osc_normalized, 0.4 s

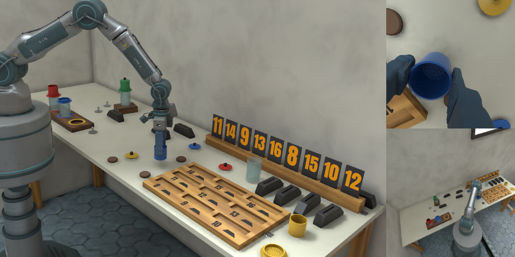R 501 -390 67, 1 0 -100, 64 76 1, 52. Base. Camera -262 -1631 740, 55 75 -37, 81 -58 3

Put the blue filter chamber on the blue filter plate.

[-0.094, 0.449, 0.303, 0.000, 0.000, 0.000, -0.09, 0.000, 0.000, 0.000]
